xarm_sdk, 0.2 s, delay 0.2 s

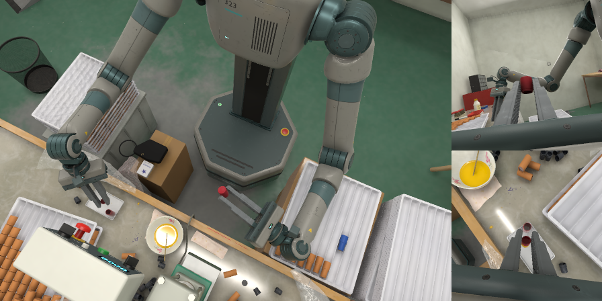R 688 -258 88, 32 30 -90, 69 -73 0, 18. L 522 116 246, -16 -94 30, -99 15 -7, 24. Base. Camera 699 189 1136, -31 -14 -94, -42 91 1
right.set_servo_cartesian([687.7, -258.0, 88.0, 180.0, -26.1, 43.5])
right.set_gripper_position(120)
left.set_servo_cartesian([522.5, 115.9, 245.7, -14.0, -72.3, 94.8])
left.set_gripper_position(160)
base.move(0.0, 0.0, 0.0)

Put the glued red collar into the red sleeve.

right.set_servo_cartesian([712.0, -234.8, 80.1, 180.0, -26.1, 43.5])
right.set_gripper_position(1)
left.set_servo_cartesian([522.7, 116.1, 245.7, -13.9, -72.3, 94.7])
left.set_gripper_position(120)
base.move(0.2, 0.0, 0.0)
